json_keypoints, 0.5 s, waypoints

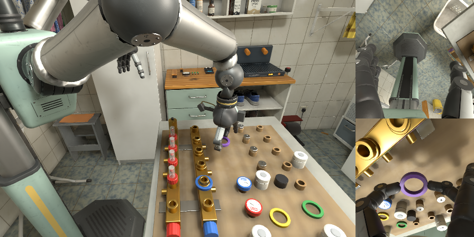R 412 -545 83, 1 0 -100, 97 25 1, 43, tips 0 -33 129, 23 91 138, 0 28 130, -23 86 142. L 408 -47 239, 0 0 -100, 0 -100 0, 126, tips 0 76 145, 23 -74 147, 0 -74 147, -23 -74 147. Base. Camera -34 -788 482, 60 61 -52, 70 -72 -4
{"right": {"points": [410.5, -544.5, 203.0, 381.8, -552.8, 82.6, 442.7, -536.9, 83.4], "thumb": [0.0, -32.7, 129.4], "index": [23.0, 91.4, 138.4], "middle": [0.0, 28.0, 130.5], "ring": [-23.0, 85.7, 141.6]}, "left": {"points": [408.3, -46.8, 359.0, 408.0, -119.6, 238.9, 408.0, 26.5, 239.1], "thumb": [0.0, 75.7, 144.9], "index": [23.0, -74.1, 146.5], "middle": [0.0, -74.1, 146.5], "ring": [-23.0, -74.1, 146.5]}, "base": [0.0, 0.0, 0.000]}

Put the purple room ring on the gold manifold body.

{"right": {"points": [377.3, -462.8, 214.7, 355.3, -455.0, 94.6, 401.0, -470.0, 94.9], "thumb": [0.0, -30.0, 128.8], "index": [23.0, 91.8, 138.3], "middle": [0.0, 24.1, 129.4], "ring": [-23.0, 83.4, 142.6]}, "left": {"points": [408.4, -47.2, 358.8, 408.1, -119.9, 238.6, 408.1, 26.2, 239.0]}, "base": [0.0, 0.1, 0.000]}
